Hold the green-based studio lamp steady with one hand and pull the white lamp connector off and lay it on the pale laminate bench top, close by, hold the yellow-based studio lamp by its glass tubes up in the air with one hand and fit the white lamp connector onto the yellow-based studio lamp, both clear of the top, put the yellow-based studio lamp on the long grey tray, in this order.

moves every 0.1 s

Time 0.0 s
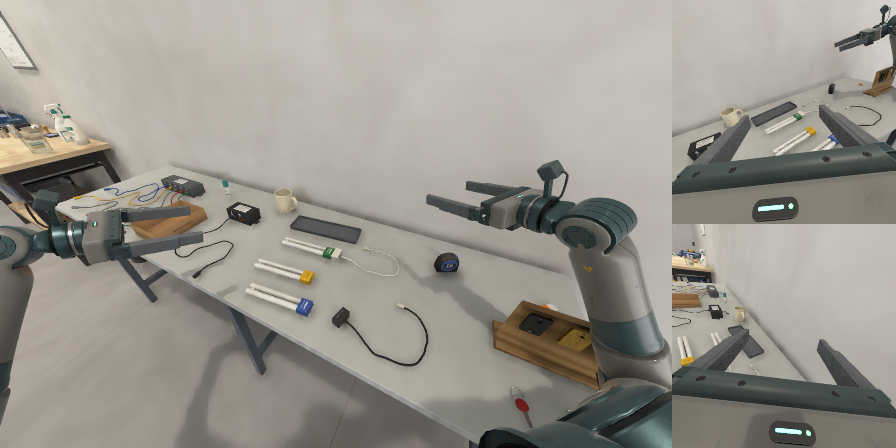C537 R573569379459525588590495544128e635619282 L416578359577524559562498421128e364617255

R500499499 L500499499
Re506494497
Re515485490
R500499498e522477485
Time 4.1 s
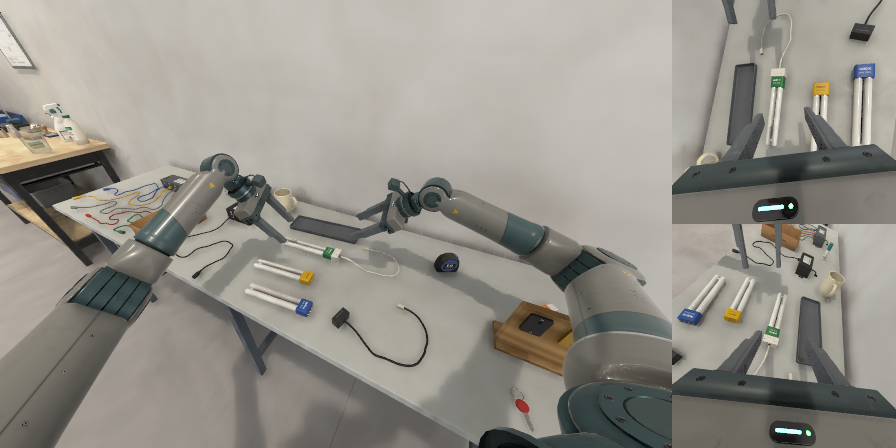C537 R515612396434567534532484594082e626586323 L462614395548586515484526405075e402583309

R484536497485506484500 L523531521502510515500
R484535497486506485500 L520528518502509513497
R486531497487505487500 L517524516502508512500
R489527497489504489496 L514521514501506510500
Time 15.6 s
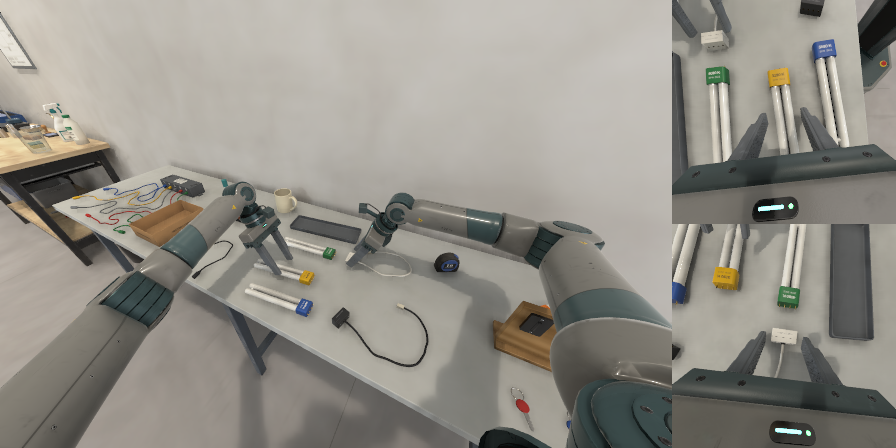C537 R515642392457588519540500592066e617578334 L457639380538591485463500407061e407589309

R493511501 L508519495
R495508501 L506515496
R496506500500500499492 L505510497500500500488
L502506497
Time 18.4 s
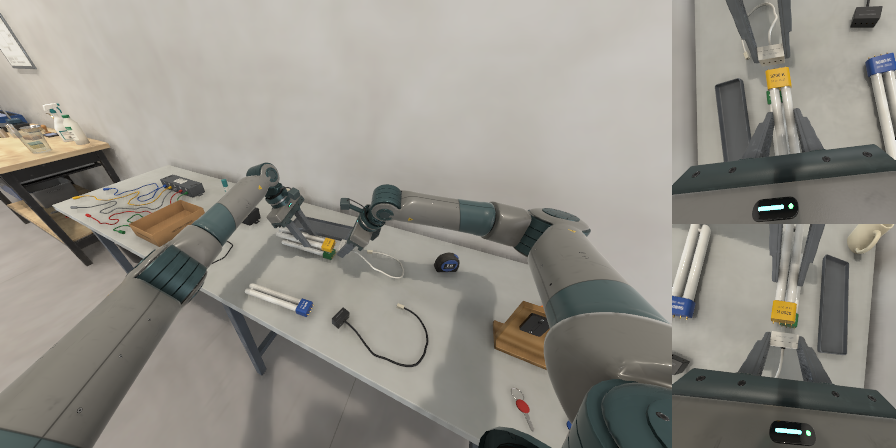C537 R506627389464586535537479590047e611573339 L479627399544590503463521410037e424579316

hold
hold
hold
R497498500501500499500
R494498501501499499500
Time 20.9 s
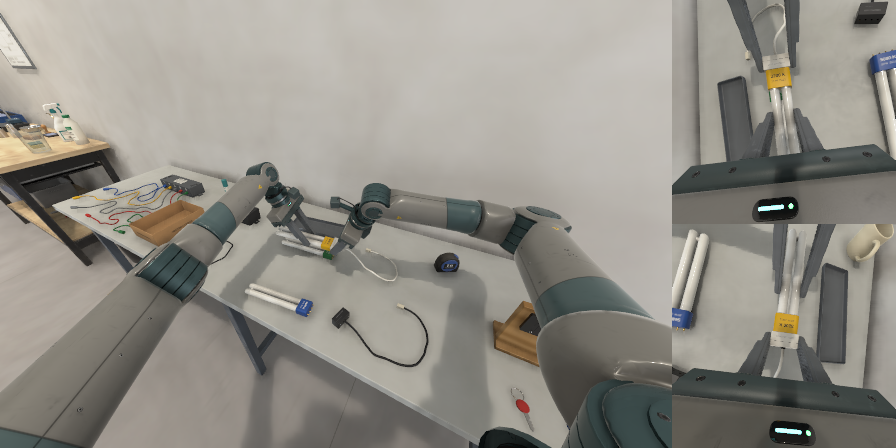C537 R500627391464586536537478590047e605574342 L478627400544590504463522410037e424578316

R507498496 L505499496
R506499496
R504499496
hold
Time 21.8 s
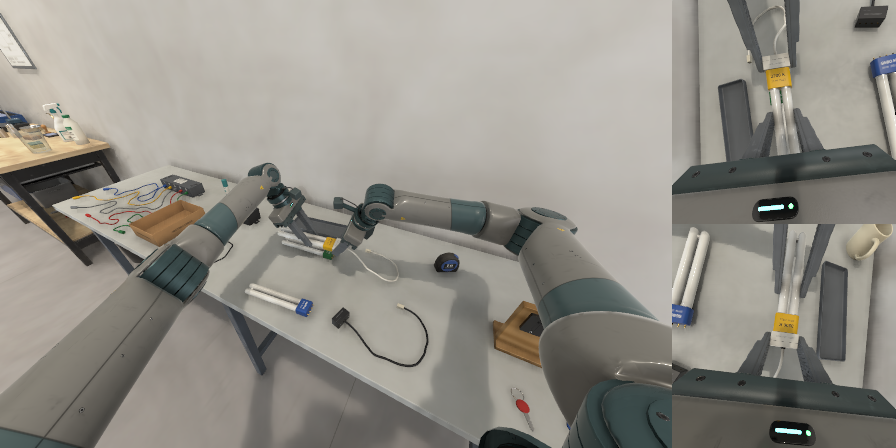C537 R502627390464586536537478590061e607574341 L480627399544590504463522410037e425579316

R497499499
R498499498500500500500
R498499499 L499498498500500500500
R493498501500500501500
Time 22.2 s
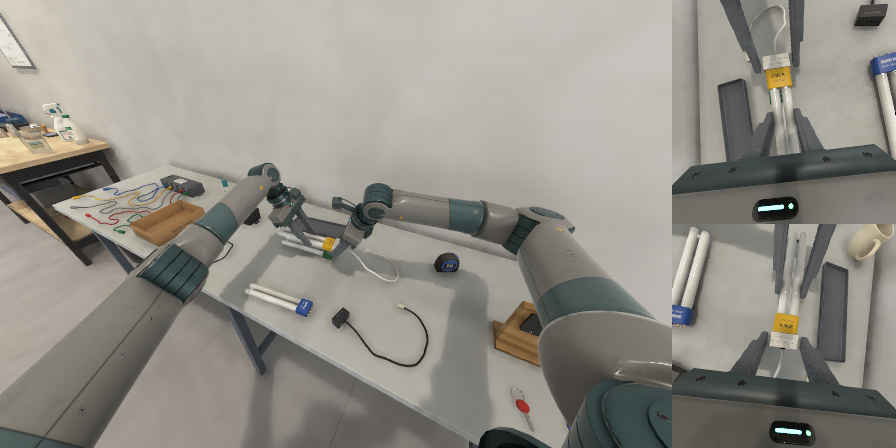C537 R501627390464586536536478590060e606574341 L479627399544590504463522410037e425579316

R487498503501500502497
R482498505501500503500
R481498506502500504500
R483497505
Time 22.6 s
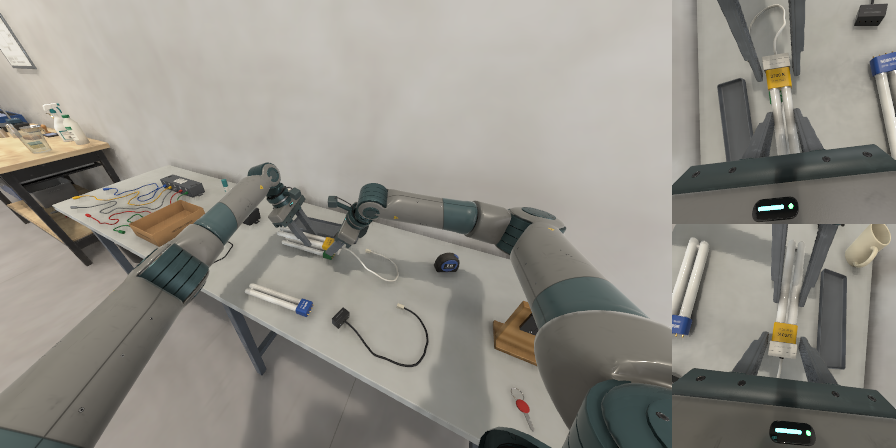C537 R497627392462585536537478590057e603575343 L479627399544590504463522410037e425579316

R486497503501499503496 L500498497
R492498502
R496499501
hold
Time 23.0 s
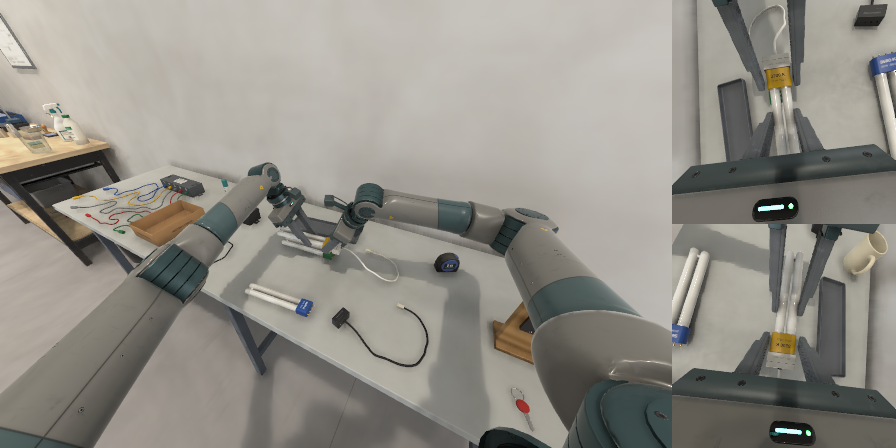C537 R493627394460584536537478590053e601576343 L479627399544590504463522410037e425579316

hold
R499499498501500500479
hold
hold
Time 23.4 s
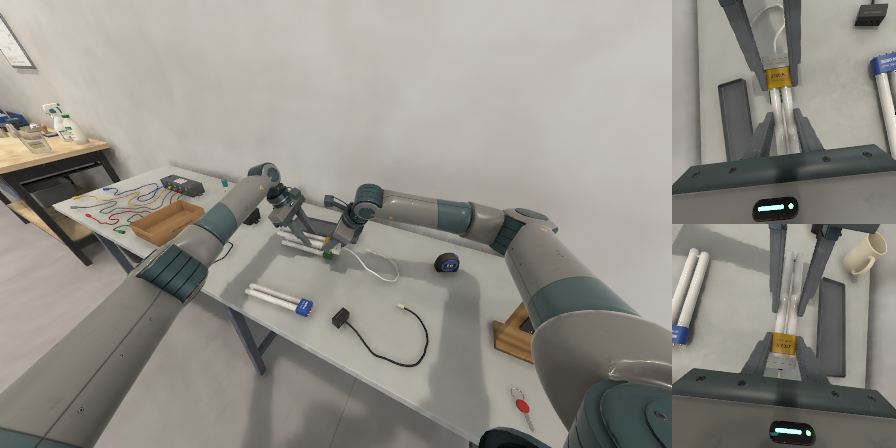C537 R493627394459584537537478590043e601576343 L479627399544590504463522410037e424579316

hold
L499499498499500500500
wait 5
L499498497
R500498498
hold
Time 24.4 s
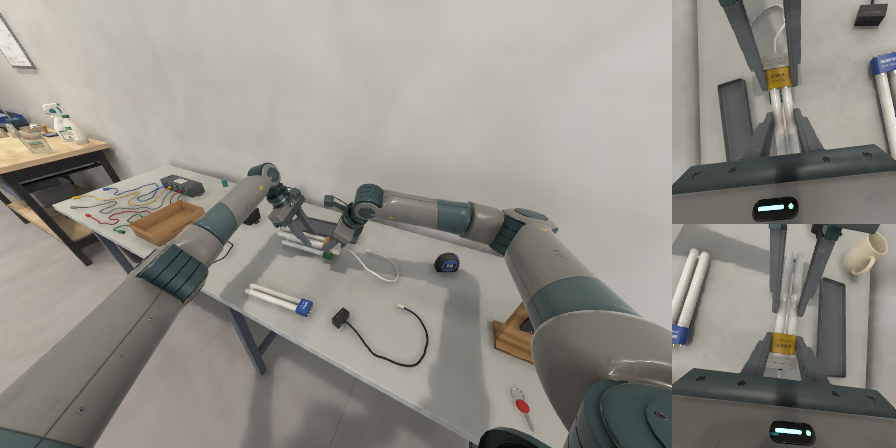C537 R493627393459584537537478590043e601576343 L479627399544590504463522410037e424579316

hold
R500498499 L499498498
hold
hold
L499498498500500500522
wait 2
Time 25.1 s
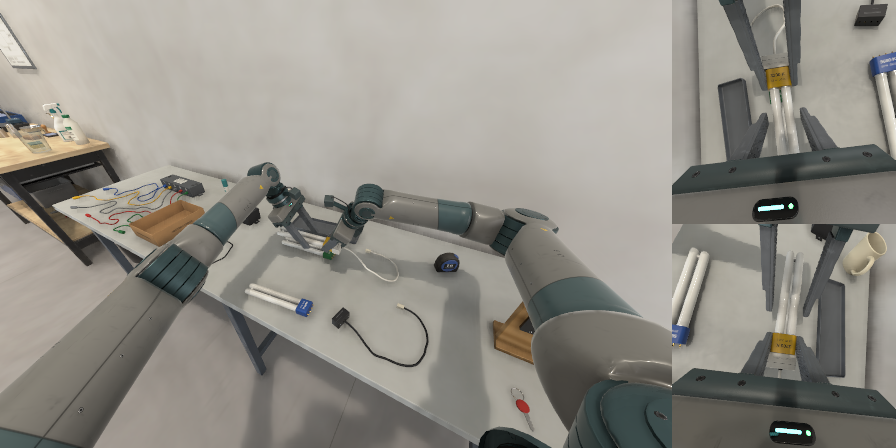C537 R493627394459584537537478590043e602576343 L479627399544590504463522410059e424579316

L500499497
L496491497500500500503
L489478496
R500499502499500500500 L480464494500500500509
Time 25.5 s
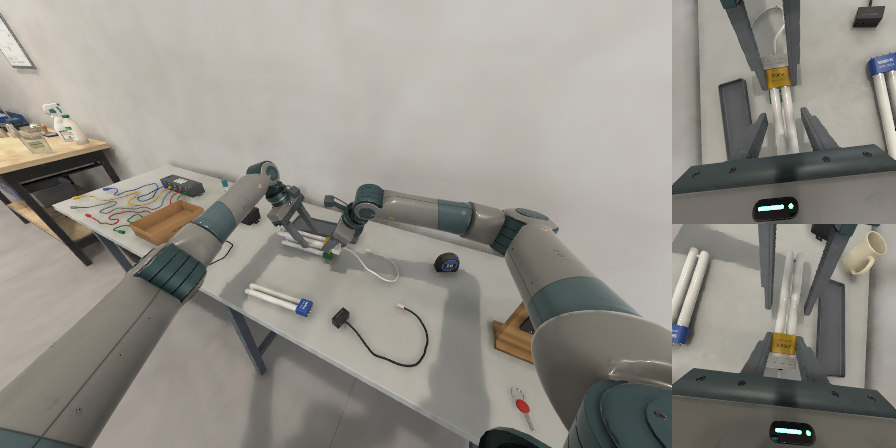C537 R493627394459584537537478590043e601576343 L478625399544590504463522410062e423578316

R501499507 L472456490
R503499517497500501500 L467457485500500500513
R506500527496500502500e496495503 L463460481e469492493
R509501537494500502500 L463465478500500500510e469495493
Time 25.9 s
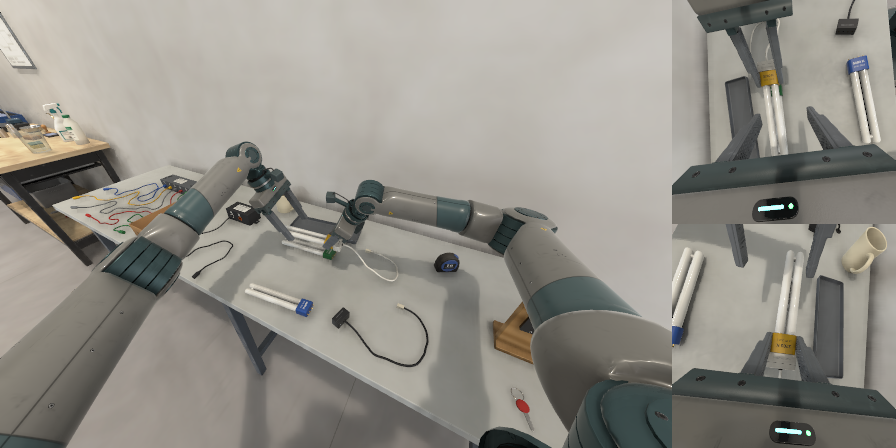C537 R494627399459584534537481591043e601576344 L468610396543590504463522410084e413573314

R511502545494499502500 L465470478e471497491
R513502549493499502500 L469475480499501499506e475495492
R513501551493500503500 L474480483e481495494
R513502551493500503500 L482485487
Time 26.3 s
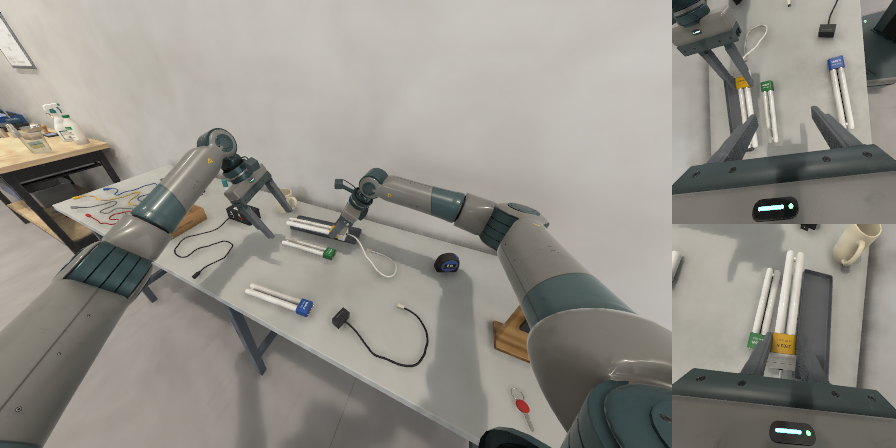C537 R499629415456586526536491593043e597574346 L457602389544590504463522410100e403573311

R512504551493500503500
R511511544494500502500 L497496496
R509520533496500501500
R506528520
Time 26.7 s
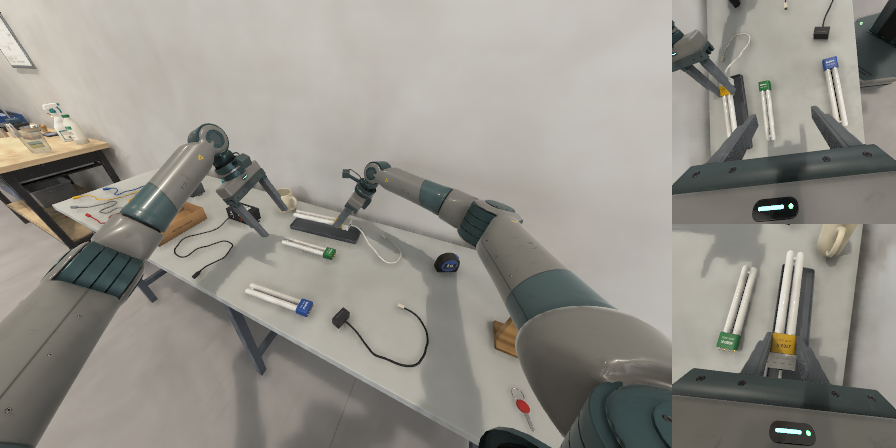C537 R503632431453586518535500594043e586575350 L455599388544590503463522410100e401572310

R503530509
R501526503
R500520500
R500514499500500500500
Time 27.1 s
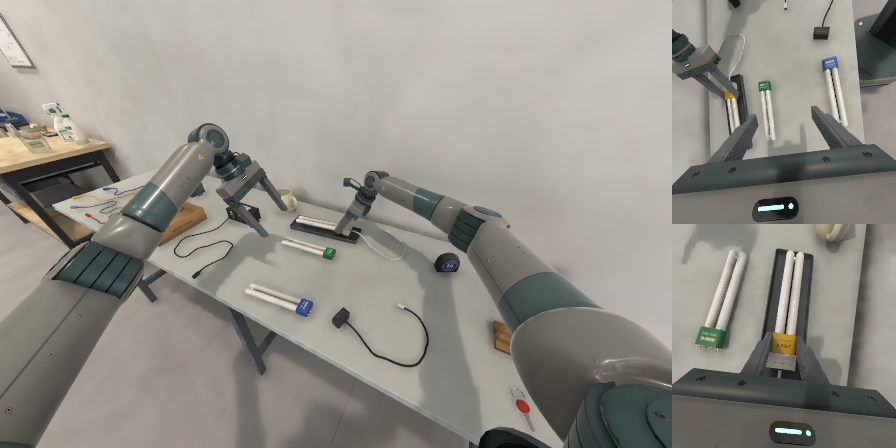C537 R504641434453587518536500593043e582579350 L455599388544590503463522410100e401572310

R499508499 L499499498
R499504499
hold
hold
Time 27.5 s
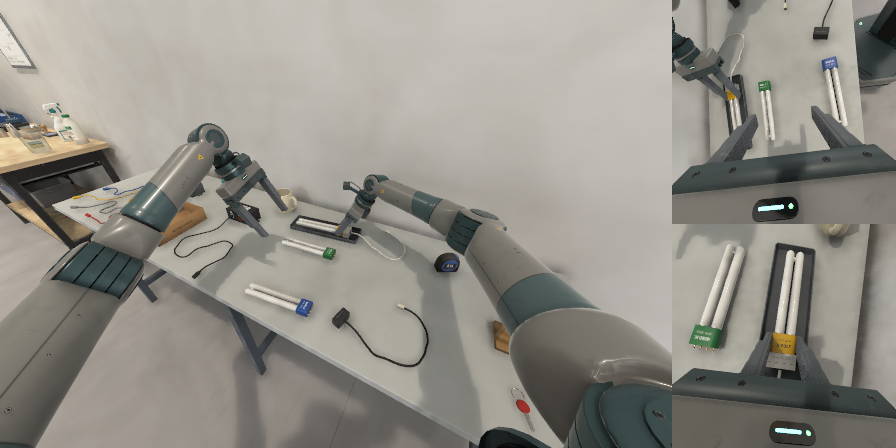C537 R504644434453587518536500593043e581581350 L455599387544590503463522410100e401572310

hold
R500499498500500500511
hold
hold
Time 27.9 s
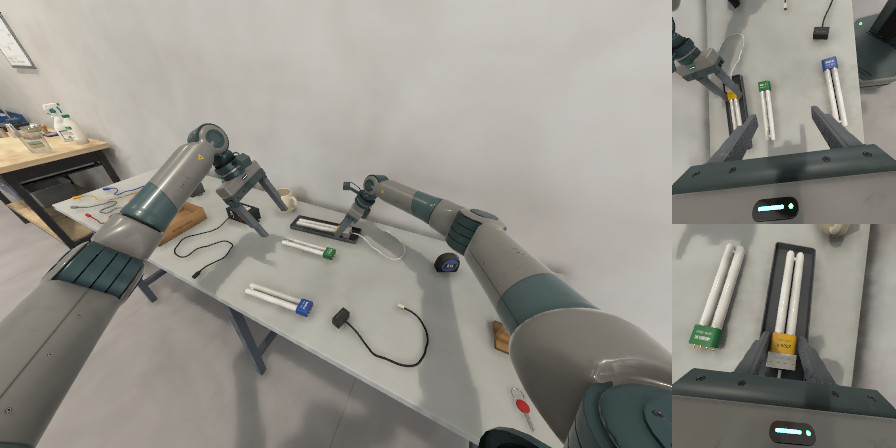C537 R504645434453587518536500593054e581581350 L455599388544590503463522410100e401572310

hold
R500497498
R504489496
R510479494500500500504
R516467490
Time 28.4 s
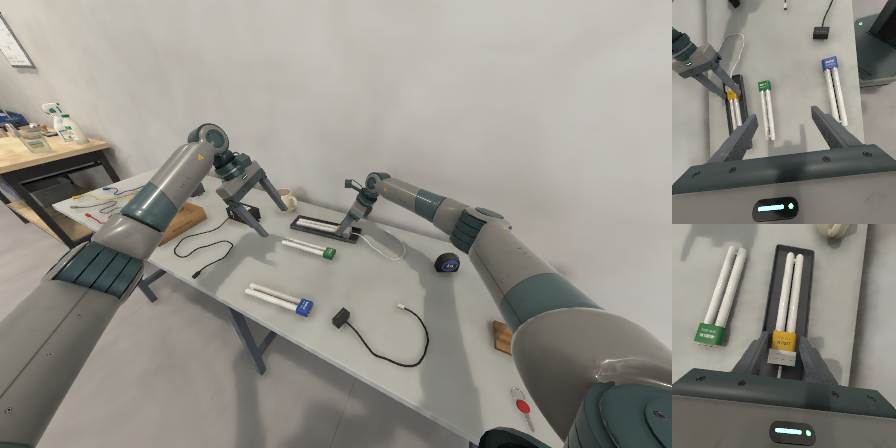C537 R506641433453587518536500593058e584580349 L455600387544590503463522410100e401572310

R520460485500500500514
R521456477
R520457470500500500513
R518459467
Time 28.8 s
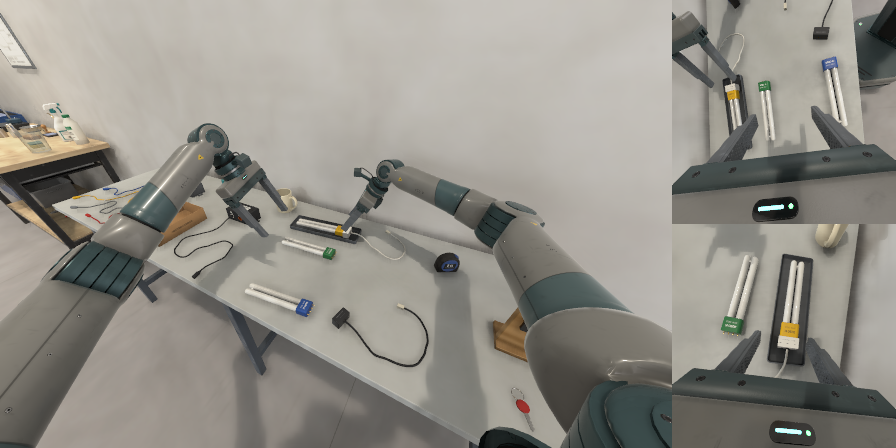C537 R512629427453587518536500593085e595574347 L455599387544590503463522410100e401572310

R517462467500500500509
R515466470
R513471473499499500506
R509475477
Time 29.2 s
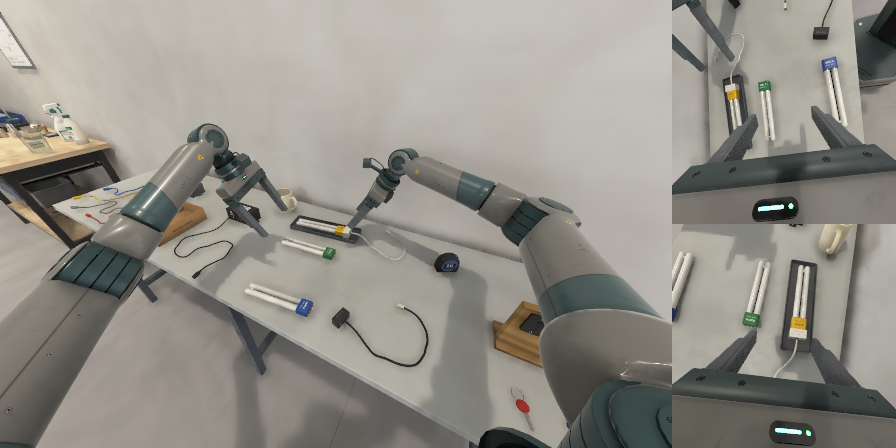C537 R518616416453587519536499593100e607569342 L455599388544590503463522410100e401572310

R507481482
R504488488
hold
R500497497
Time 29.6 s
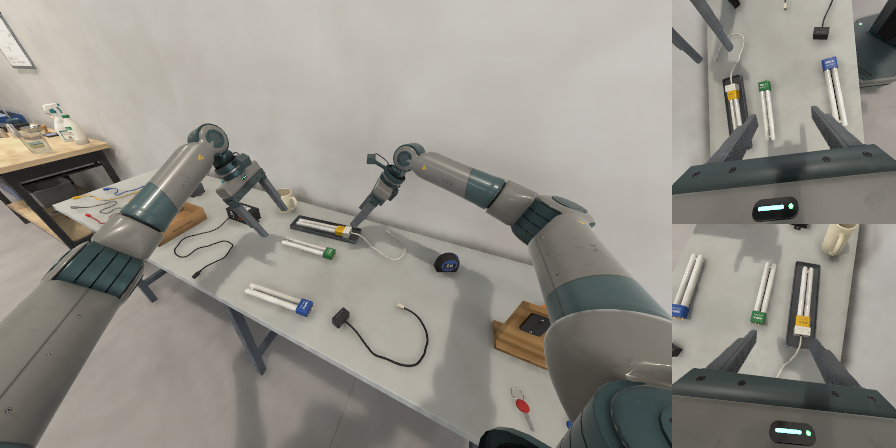C537 R519612413453587518536500593100e610567340 L455599388544590503463522410100e401572310

hold
hold
hold
hold
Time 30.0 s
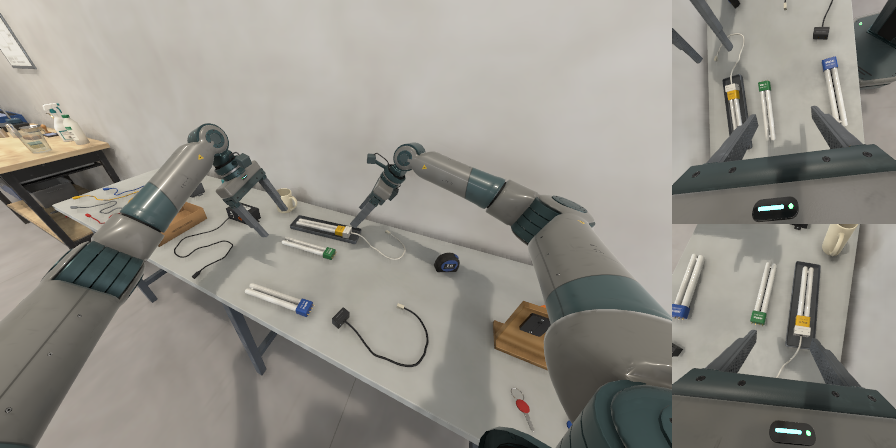C537 R520612413453587518535500594100e610567340 L455599388544590503463522410100e401572310

hold
hold
hold
hold
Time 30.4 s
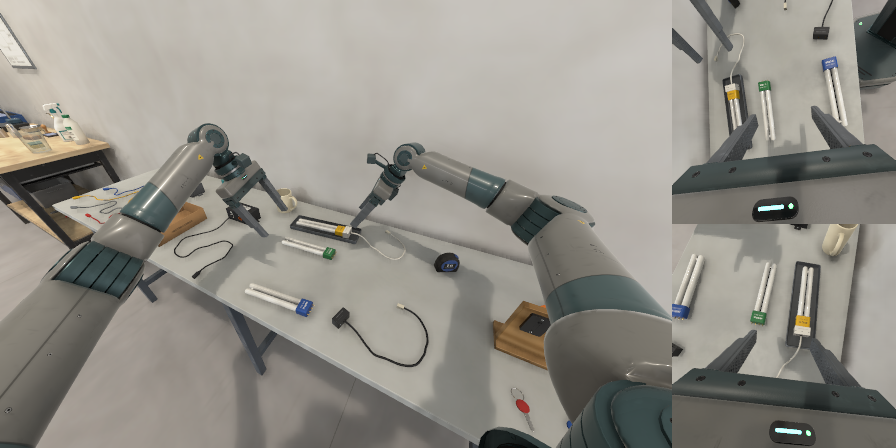C537 R520612413453587518535500594100e610567340 L455599388544590503463522410100e401572310

done
